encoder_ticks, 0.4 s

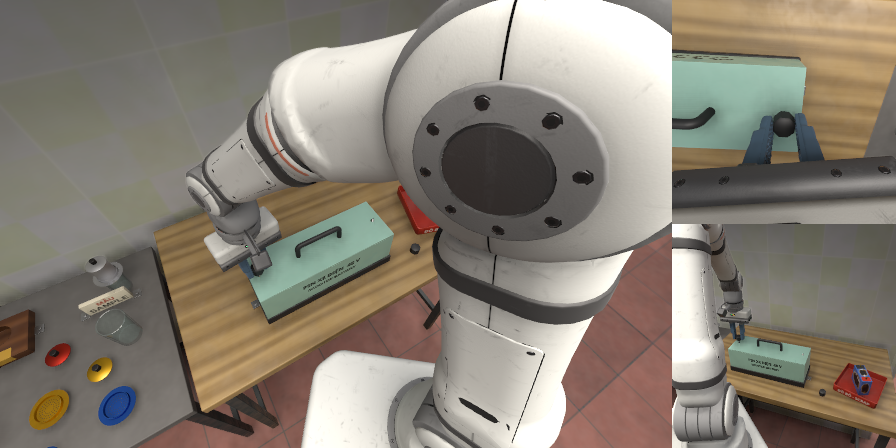R joints -59 11 122 0 46 -167, 268 352 892, 0 0 -100, -72 69 0, 23. Torso joints 387. Base. Head 8 53. Camera -3 161 1410, 60 9 -79, 14 -99 0
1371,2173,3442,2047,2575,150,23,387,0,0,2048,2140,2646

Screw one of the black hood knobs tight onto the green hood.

1371,2182,3448,2047,2559,150,0,387,0,0,2048,2138,2645
